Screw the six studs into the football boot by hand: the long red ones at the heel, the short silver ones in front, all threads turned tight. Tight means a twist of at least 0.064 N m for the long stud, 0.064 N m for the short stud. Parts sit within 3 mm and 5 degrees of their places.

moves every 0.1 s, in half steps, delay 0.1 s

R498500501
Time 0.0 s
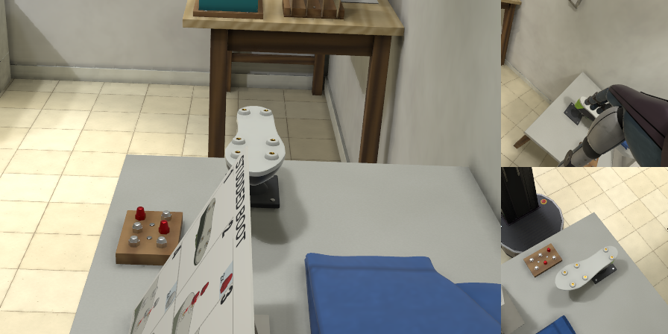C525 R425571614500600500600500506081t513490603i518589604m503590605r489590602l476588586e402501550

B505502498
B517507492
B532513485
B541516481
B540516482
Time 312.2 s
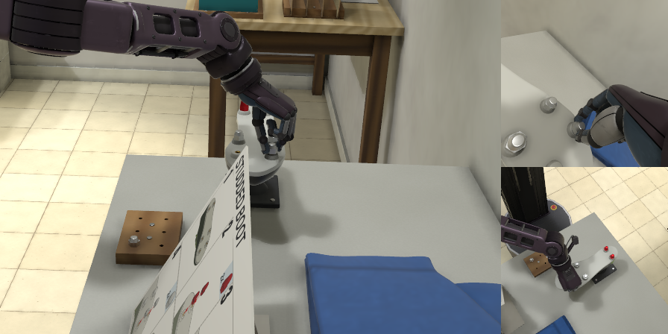C525 R513634548500600500600500501001t507530605i520549606m506537559r492534553l482533548e438574505

hold
Rt508515495
Rt507516494i500485495
Rt503499499i498501500
Rt502496500i498504500
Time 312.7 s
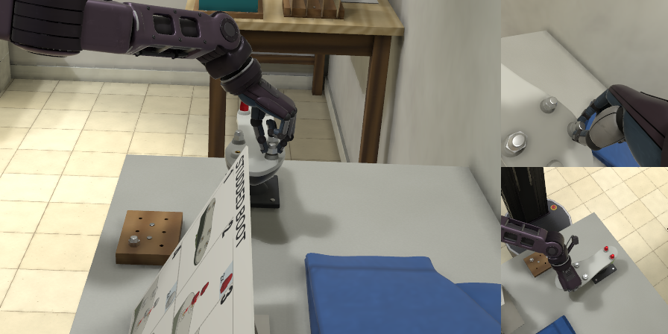C525 R512634548499600500600501501003t512528605i514551606m506537559r492534553l482533548e438574505

Rt501495500i499504500
Rt497497500i502503500
Rt492500500i507500500
Rt488504500i510497500
Rt489506500i510495500
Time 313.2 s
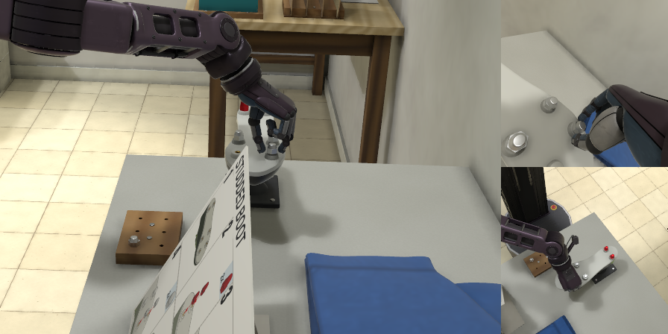C525 R512634548499600500600501501009t508524605i517555606m506537559r492534553l482533548e438574505

Rt496508499i504493499
Rt505511499i498489498
Rt511514497i494485495
Rt513508499i495489497
Ri495490496
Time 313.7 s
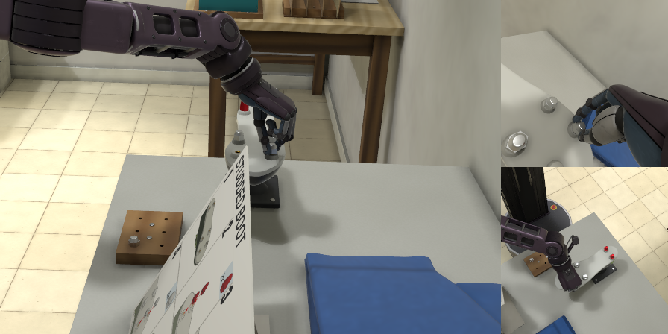C525 R512634548499600500600501501000t504533604i522546606m506537559r492534553l482533548e438574505

Rt511508498
Rt511510497i495489495
Rt511511496
Rt510513495i496487494
Rt510514494
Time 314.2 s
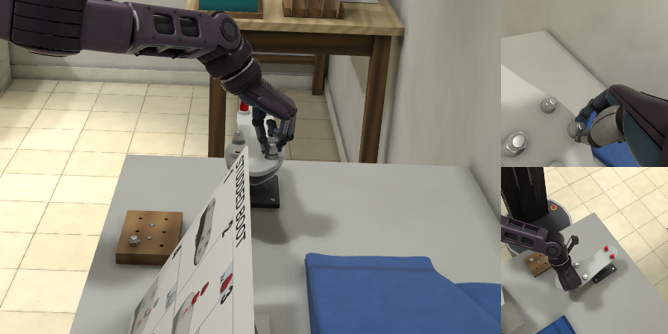C525 R513634548500600500600500501002t508529605i518550606m506537559r492534553l482533548e438574505

hold
Ri501485495
Rt502500500i499500500
Rt501497500i499503500
Rt501495500i499504500
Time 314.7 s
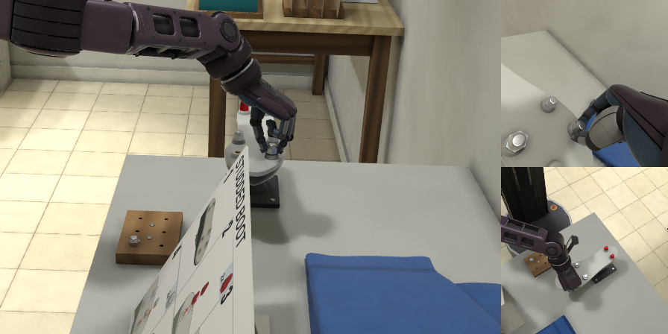C525 R512634548500600500600500501005t513527605i513552606m506537559r492534553l482533548e438574505

R499500503t499497499i501503499
Rt494499500i506501500
Rt489502500i509498500
Rt488505500i510495500
Rt493507500i506494500
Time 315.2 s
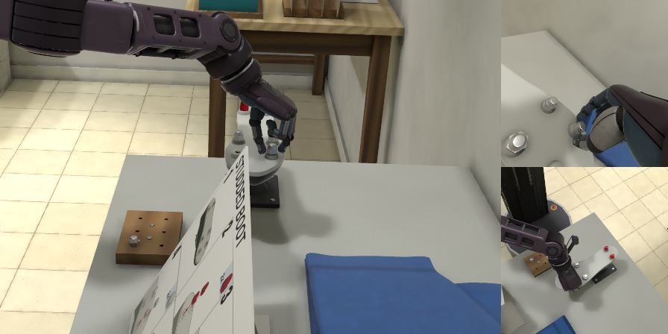C525 R513634548499600500600501501008t506525605i520554606m506537559r492534553l482533548e439574505

Rt501510499i500491498
Rt509513498i495487496
Rt512513497i494486495
Rt512508499i495490497
Rt512508498
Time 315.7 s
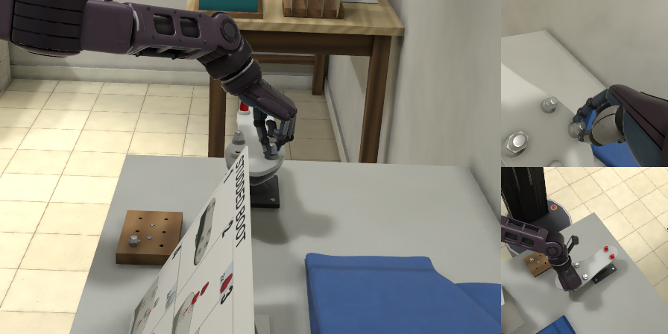C525 R513634548499600500600501501000t504532604i521547606m506537559r492534553l482533548e439574505

hold
Rt511511496i496488495
Rt510512495
Rt510513495i497487494
Rt509515494i498486494
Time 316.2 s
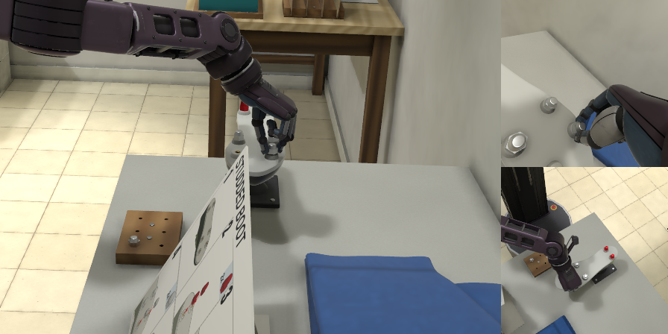C525 R513634548500600500600500501002t509528605i517550606m506537559r492534553l482533548e439574505

hold
hold
Rt502499500i500502500
Rt501496500i499505500
Rt500496500
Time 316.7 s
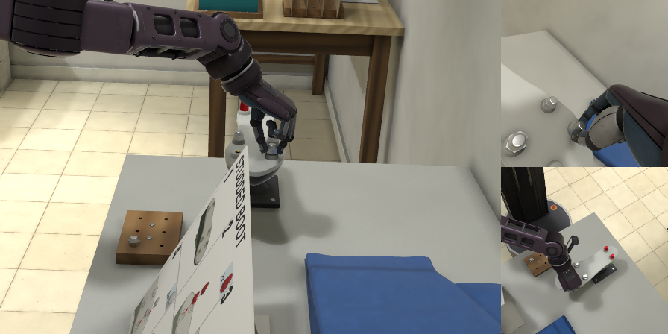C525 R513634548499600500600500501005t513527605i513552606m506537559r492534553l482533548e438574505

Rt496497500i503503500
Rt491501500i508499500
Rt488504500i511496500
Rt491506500i509494500
Rt498508499i503492499
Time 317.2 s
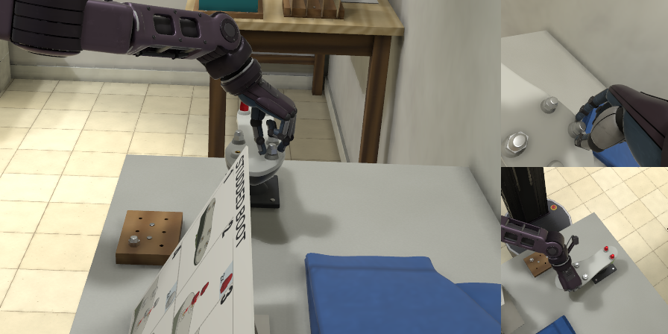C525 R513634548499600500600501501007t503526605i522553606m506537559r492534553l482533548e439574505

Rt506512498i496488497
Rt511514497i494486495
Rt512509499i495490497
Rt512508498
Ri496490496
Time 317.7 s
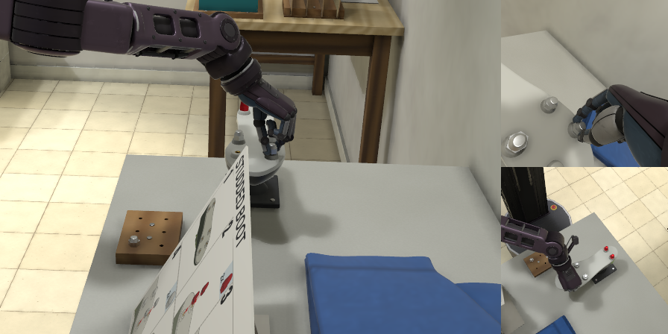C525 R513634548500600500600500501000t505531605i521547606m506537559r492534553l482533548e439574505

Rt511510497i496489495
Rt510512495i495488494
Rt510513495
hold
Rt509515494
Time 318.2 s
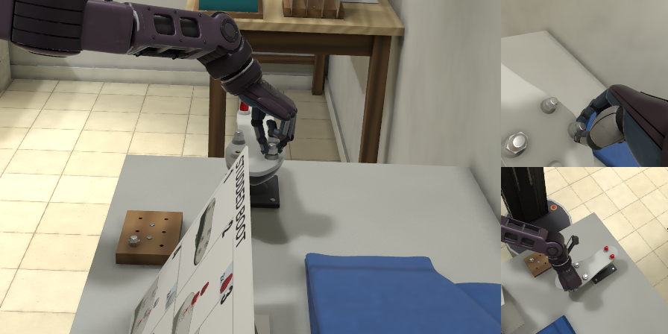C525 R513634548500600500600500501003t509528605i515550606m506537559r492534553l482533548e439574505

hold
Rt502500499i498501500
Rt501497500i498504500
Rt501496500i498505500
Rt498497500i501503500
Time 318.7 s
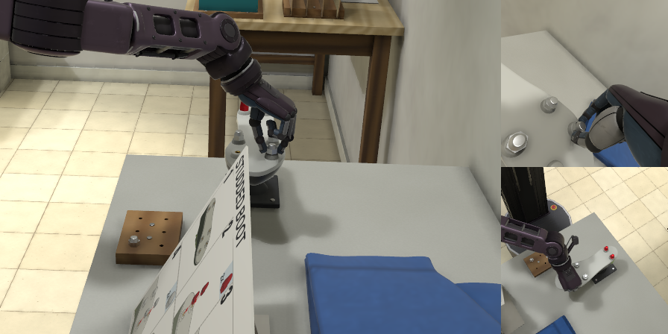C525 R513634548499600500600501501007t513526604i513553606m506537559r492534553l482533548e439574505

Rt493499500i506501500
Rt489503500i510497500
Rt489505500i510495500
Rt495507499i506493499
Rt503510499i499490498
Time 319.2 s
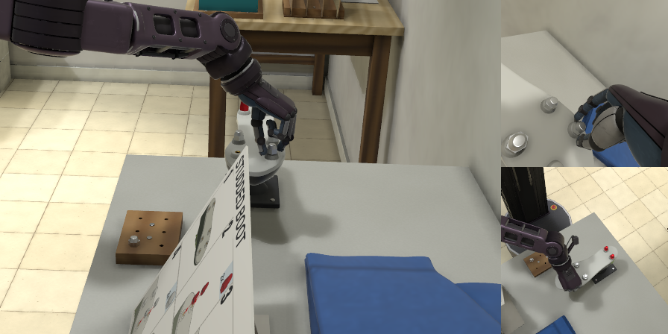C525 R513634548499600500600501501005t502527605i523552606m506537559r492534553l482533548e439574505

Rt510514498i494486496
Rt511513497i494486495
Rt512508499i496490497
Rt512508498i496490496
Rt512509497
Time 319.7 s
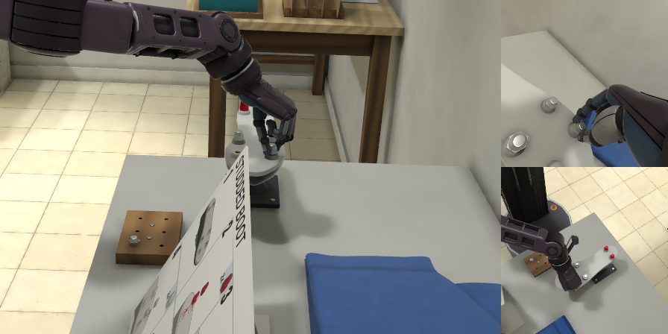C525 R513634548500600500600500501000t505532604i522547606m506537559r492534553l482533548e439574505

Rt511511496i495489494
hold
Rt510514495i496487494
Ri498486495
Rt509515494
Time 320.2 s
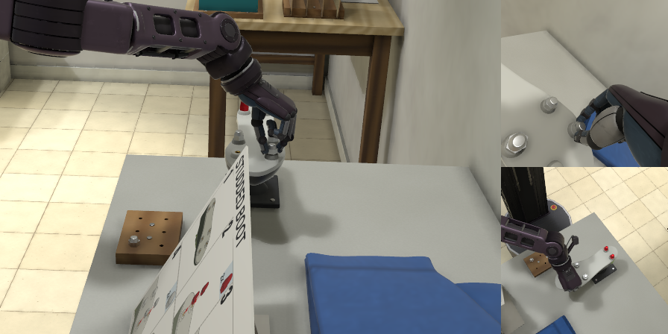C525 R513634548499600500600501501003t510528605i515550606m506537559r492534553l482533548e439574505

hold
Rt502498500i499502500
Rt501495500i498505500
Rt499496500i499505500
Rt495498500i504502500
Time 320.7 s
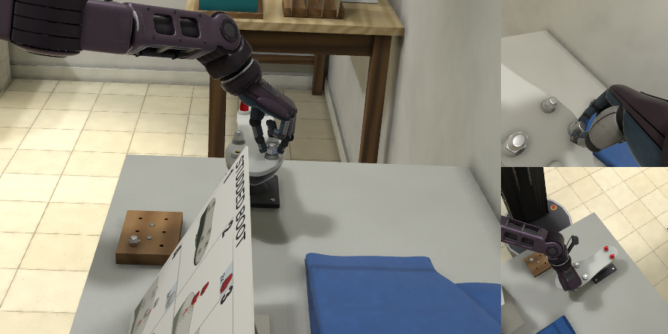C525 R513634548499600500600501501008t513525605i513554606m506537559r492534553l482533548e439574505

Rt490501500i509498500
Rt489505500i511495500
Rt492506499i507494499
Rt500509499i501492498
Rt507512498i495488496
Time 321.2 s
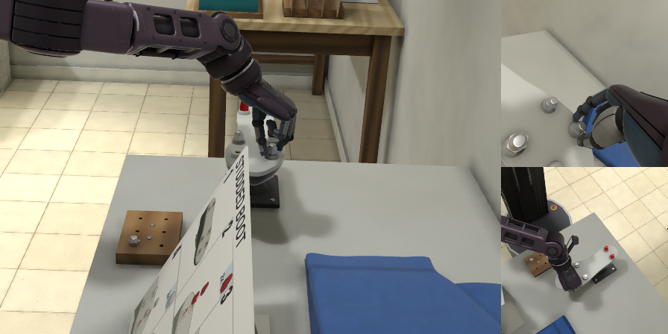C525 R513634548499600500600501501003t501528604i524550606m506537559r492534553l482533548e439574505

Rt511514498i494486496
Rt512508499i495490497
hold
Rt512509498
Rt511511496i496489495
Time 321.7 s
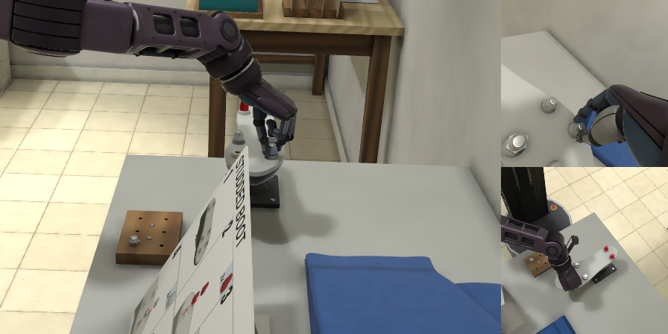C525 R513634548500600500600500501000t506530605i520548606m506537559r492534553l482533548e439574505

Rt510513495i496488495
Rt510514494
hold
hold
Rt507516494
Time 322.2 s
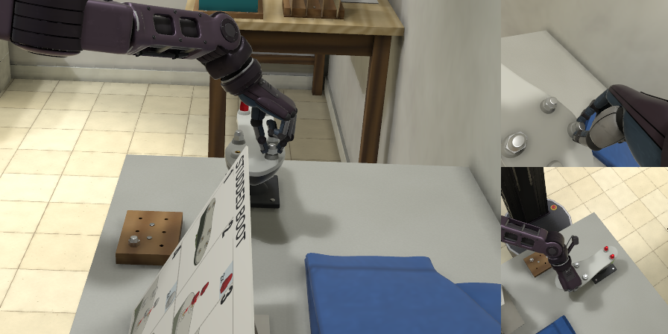C525 R513634548500600500600500501003t511528605i515550606m506537559r492534553l482533548e439574505

Rt502499500i498501500
Rt502496500i497504500
Rt502496500i498505500
Rt498497499i502503499
Rt492500500i507500500
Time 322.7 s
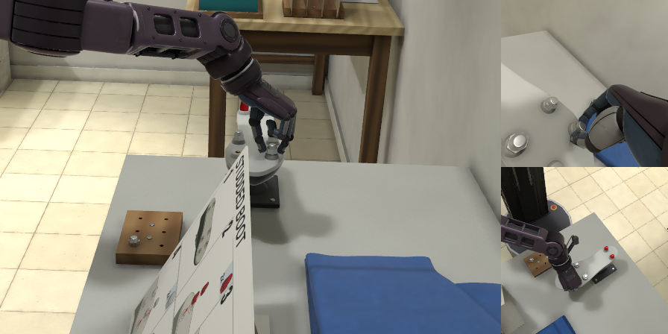C525 R513634548499600500600501501009t514524605i513554606m506537559r492534553l482533548e439574505

Rt488504500i510497500
Rt489506500i509495500
Rt496508499i504493499
Rt505511499i498489498
Rt511513498i494486496
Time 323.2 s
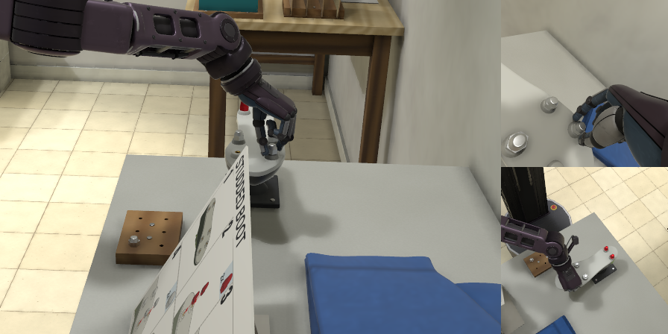C525 R513634548499600500600501501000t501530604i524549606m506537559r492534553l482533548e439574505

Rt513509499
Ri495490496
Rt512509498
Rt511510496i496489495
Rt510512496
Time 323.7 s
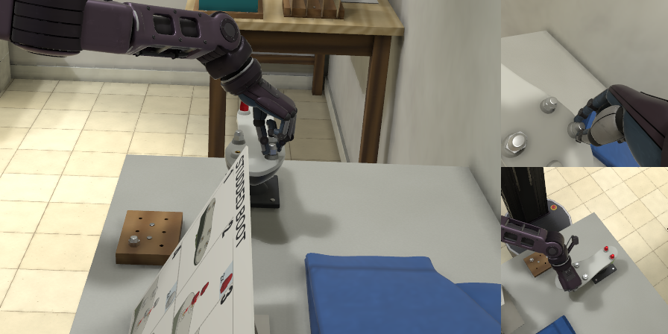C525 R513634548500600500600500501001t507530605i520549606m506537559r492534553l482533548e438574505

R497500503t510513495i497487494
R497500503t509514494i497486494
Rt509515494
hold
Rt502500500i499500500
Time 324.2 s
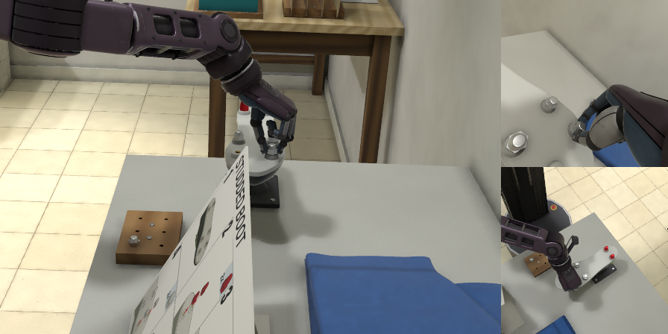C525 R513635548500600500600500501003t512528605i513550606m506537559r492534553l482533548e439574505

Rt501497500i500503500
Rt500495500i499505500
Rt499497500i501503500
Rt494499500i505501500
Rt490502500i510498500
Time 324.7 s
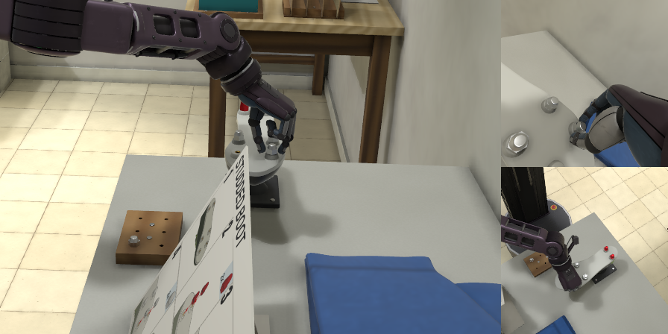C525 R512635548499600500600501501010t513524605i513555606m506537559r492534553l482533548e439574505

Rt488505500i510495500
Rt493507499i506494499
Rt501510499i500491498
Rt509513498i495487497
Rt511513497i494486495
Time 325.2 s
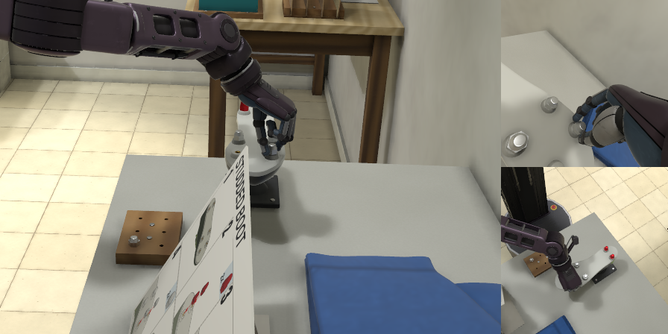C525 R512635548499600500600501501000t503531604i523547605m506537559r492534553l482533548e439574505

Rt512508499i495490497
Rt512508498
Ri496490496
Rt511511496i496489495
Rt510513495i497487494
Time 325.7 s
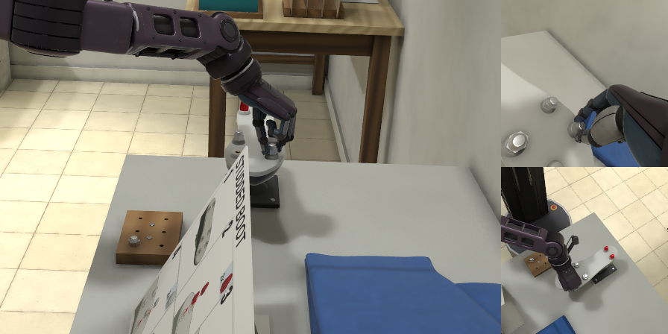C525 R513634548500600500600500501001t507529605i519549607m506537559r492534553l482533548e438574505

Ri498487494
Rt508515494
Ri499485495
hold
Rt503498500i498502500
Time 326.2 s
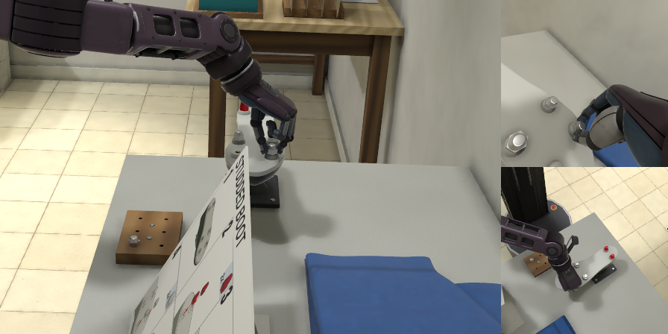C525 R513635548499600500600501501003t511528605i515551606m506537559r492534553l482533548e438574505

Rt502495500i498504500
Rt501495500
Rt496497500i503503500
Rt491501500i508500500
Rt488505500i511496500
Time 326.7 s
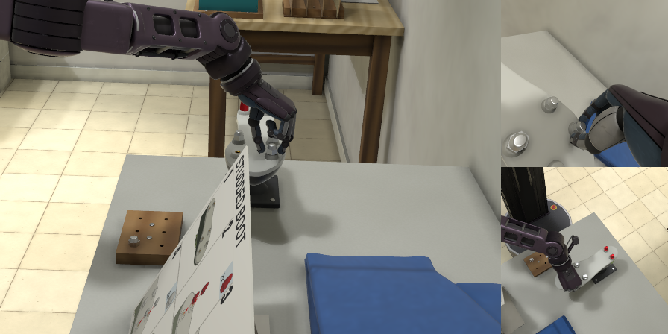C525 R512635548499600500600501501010t511523605i514555606m506537559r492534553l482533548e439574505

Rt491507499i509494499
Rt498508499i503492498
Rt506511499i496489497
Rt511513498i494486496
Rt512509499i495490497
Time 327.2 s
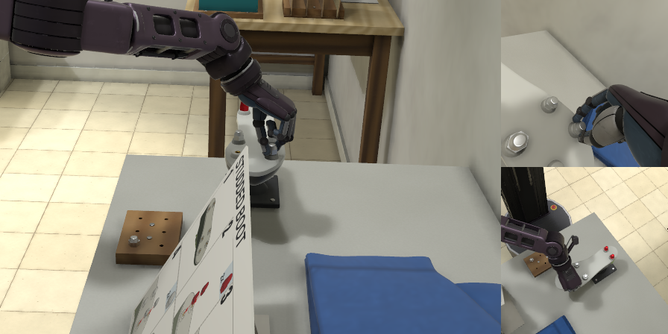C525 R512635548499600500600501501000t503532604i522547605m506537559r492534553l482533548e439574505

hold
Rt511509498i495490496
Rt511510496
Rt511512496i496488495
Rt511513495
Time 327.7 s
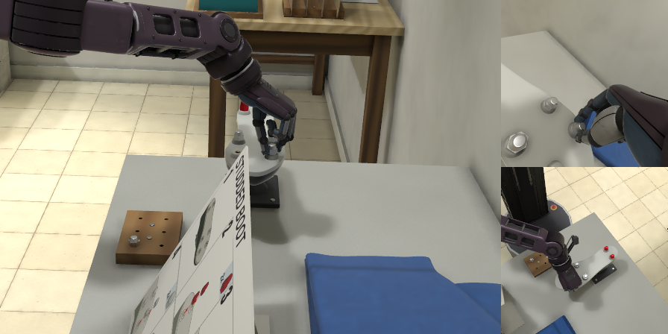C525 R513634548500600500600500501001t507529605i519549606m506537559r492534553l482533548e439574505

Ri497487494
Rt509515494i498486494
hold
Rt502500499i498501500
Rt501497500i498504500
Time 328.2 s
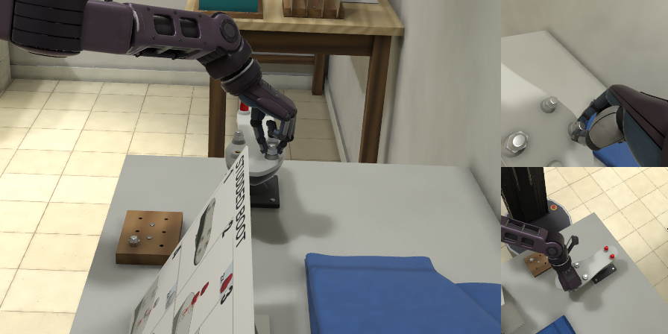C525 R513635548500600500600500501003t513528605i514551606m506537559r492534553l482533548e438574505

Rt501496500i499505500
Rt498497500i501503500
Rt493499500i506501500
Rt489503500i510497500
Rt489505500i511495500
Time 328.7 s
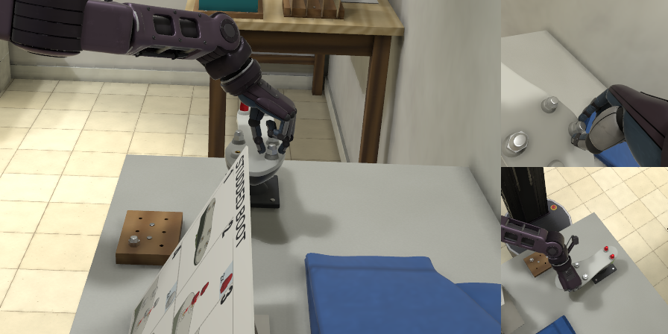C525 R512635548499600500600501501010t509524605i516555606m506537559r492534553l482533548e439574505

Rt495507499i506493499
Rt503510499i498490498
Rt510513498i494486496
Rt511513497i494486495
Rt512508498i496490496
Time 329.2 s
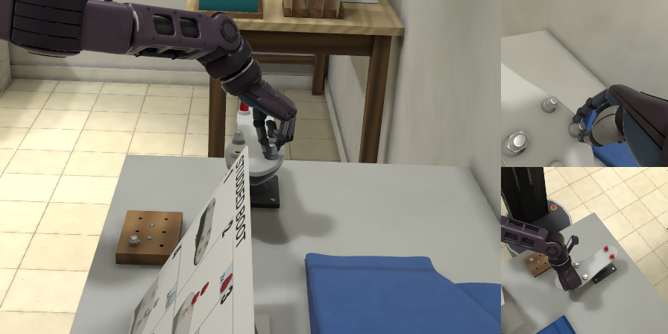C525 R512635548499600500600501501000t504532604i522546606m506537559r492534553l482533548e439574505

Rt512509498i495490496
Rt512509497i495490495
Rt511511496i495489495
Rt510513495
Rt510514495i497487495
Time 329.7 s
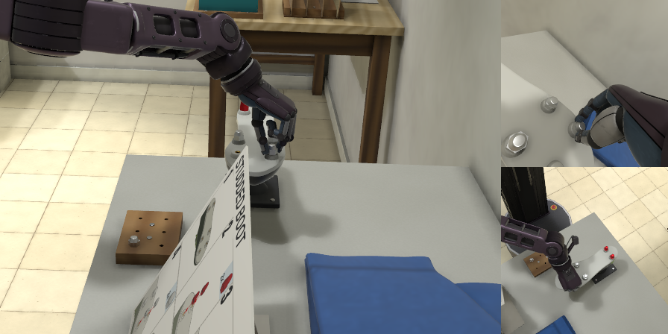C525 R513634548500600500600500501002t508529605i518549606m506537559r492534553l482533548e439574505

hold
Rt508515494
hold
Rt502498500i498502500
Rt501495500i498505500
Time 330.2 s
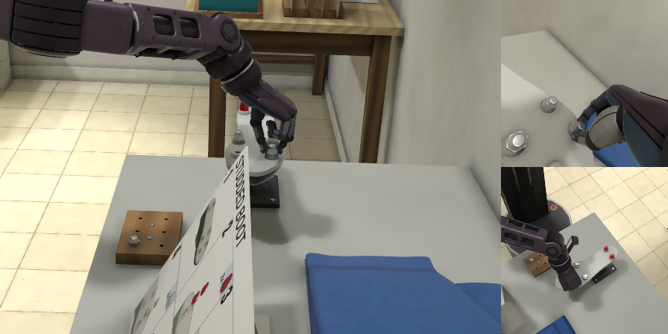C525 R513635548500600500600500501004t513528604i515551606m506537559r492534553l482533548e438574505

Rt500496500
Rt495498500i504502500
R498500501t490501500i509499500
Rt488505500i511495500
Rt492506499i507494499
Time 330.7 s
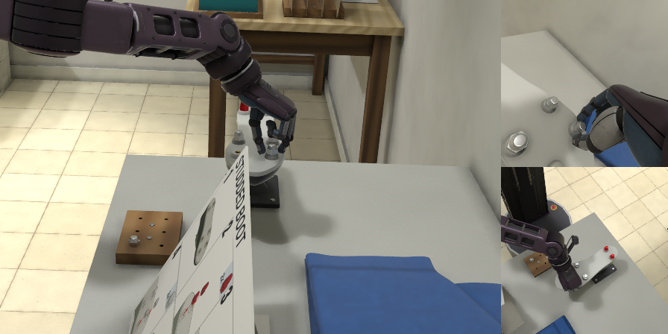C525 R512635548499600500600501501009t507524605i519554606m506537559r492534553l482533548e439574505

Rt500509499i501492498
Rt507512498i495488496
Rt511514498i494486496
Rt512508499i495490497
Rt512508498
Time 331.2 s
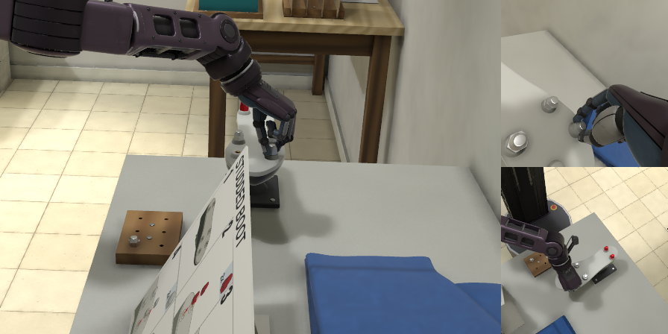C525 R512635548499600500600501501000t504532604i522547606m506537559r492534553l482533548e438574505

Rt512509497
Rt511511496i496488495
hold
Rt509513495i496487494
Rt508515494
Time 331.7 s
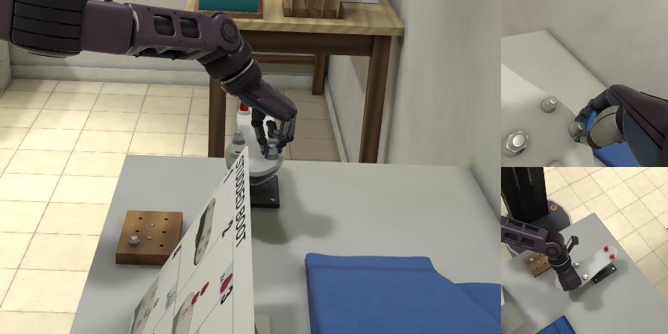C525 R513635548500600500600500501002t509528605i518550606m506537559r492534553l482533548e438574505

hold
Rt506516494i501485495
Rt501499500i499501500
Rt501496500i499504500
Rt501495500i499504500
